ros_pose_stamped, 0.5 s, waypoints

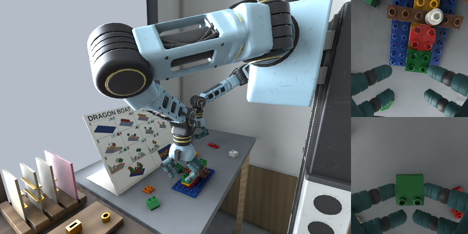R 428 -224 29, 1 -1 -100, -79 -62 0, 26, tips 19 -21 109, 19 21 109, -19 11 105, -19 -11 105. L 288 176 54, 0 0 -100, -99 -14 0, 41, tips 19 29 113, 19 -29 113, -19 -28 112, -19 27 112. Base. Camera 11 646 421, 52 -81 -26, -84 -54 0
right_pose: {position: {x: 0.4280, y: -0.2239, z: 0.0294}, orientation: {x: 0.899, y: -0.438, z: 0.004, w: 0.001}}
right_gripper: {position: 0.0258}
right_thumb: {thumb_x: 0.0185, thumb_y: -0.0206, thumb_z: 0.1086}
right_index: {index_x: 0.0186, index_y: 0.0215, index_z: 0.1092}
right_middle: {middle_x: -0.0186, middle_y: 0.0113, middle_z: 0.1047}
right_ring: {ring_x: -0.0186, ring_y: -0.0113, ring_z: 0.1048}
left_pose: {position: {x: 0.2879, y: 0.1763, z: 0.0543}, orientation: {x: -0.756, y: 0.655, z: -0.002, w: 0.001}}
left_gripper: {position: 0.0410}
left_thumb: {thumb_x: 0.0186, thumb_y: 0.0286, thumb_z: 0.1127}
left_index: {index_x: 0.0186, index_y: -0.0286, index_z: 0.1128}
left_middle: {middle_x: -0.0186, middle_y: -0.0279, middle_z: 0.1121}
left_ring: {ring_x: -0.0186, ring_y: 0.0275, ring_z: 0.1122}
base: {forward: 0.0000, left: 0.0000, turn_left: 0.000}

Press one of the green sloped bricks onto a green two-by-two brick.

right_pose: {position: {x: 0.3683, y: -0.1293, z: 0.0487}, orientation: {x: 0.998, y: 0.057, z: 0.000, w: 0.002}}
right_gripper: {position: 0.0105}
right_thumb: {thumb_x: 0.0185, thumb_y: -0.0126, thumb_z: 0.1048}
right_index: {index_x: 0.0186, index_y: 0.0094, index_z: 0.1022}
right_middle: {middle_x: -0.0186, middle_y: 0.0104, middle_z: 0.1038}
right_ring: {ring_x: -0.0186, ring_y: -0.0105, ring_z: 0.1038}
left_pose: {position: {x: 0.3313, y: 0.2107, z: 0.0533}, orientation: {x: -0.927, y: 0.375, z: -0.001, w: -0.001}}
left_gripper: {position: 0.0411}
left_thumb: {thumb_x: 0.0186, thumb_y: 0.0284, thumb_z: 0.1127}
left_index: {index_x: 0.0186, index_y: -0.0290, index_z: 0.1126}
left_middle: {middle_x: -0.0186, middle_y: -0.0285, middle_z: 0.1122}
left_ring: {ring_x: -0.0186, ring_y: 0.0277, ring_z: 0.1123}
base: {forward: -0.0001, left: 0.0000, turn_left: 0.000}
